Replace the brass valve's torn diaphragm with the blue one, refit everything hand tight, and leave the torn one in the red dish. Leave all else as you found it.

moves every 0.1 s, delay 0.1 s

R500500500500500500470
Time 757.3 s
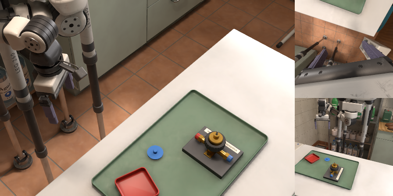C549 R448702420506600498480499402110e364668454

R507501500500503500500
R517502499501508500500
R531504498501514500500
R543505497501521500500
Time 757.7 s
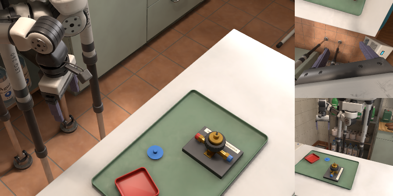C549 R453702420506600498472500404086e366666452

R551506497502527500500
R554506497502531500500e543481459
R555506497502534500500e547495454
R555506496502535500500e550506453
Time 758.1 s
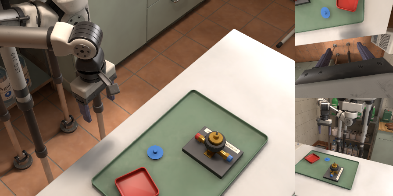C549 R475705419505600499436502423080e381655437

R554506496502536501500e552505459
R554507497501537501500e554505465
R555507497501537500500e554501472
R555506497501537500500e555504476
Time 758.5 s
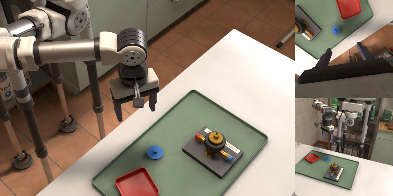C549 R499708418503600499405502468080e404656420

R554506497501537500500e555498483
R554508497500536500500e555497488
R554508496500534501500e555507488
R553508496500533501500e555509492
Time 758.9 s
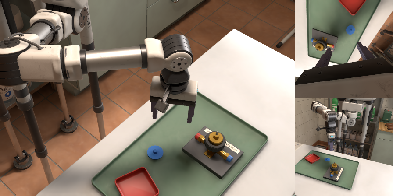C549 R523711417501600500402501521080e428656412

R551510496500530500500
R548511497500526500500
R537512498500519500500
R522514498499512500500
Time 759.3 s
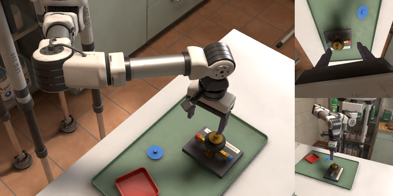C549 R544715416500600500419499559080e451658410

R509516498499506499500
R502519499500502499500
R500516500
hold
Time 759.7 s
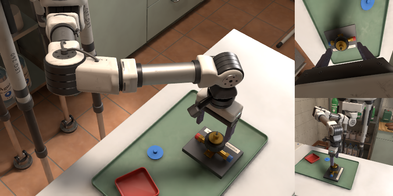C549 R548723416500600500424500565080e457661410

hold
hold
hold
R503506498500515500490
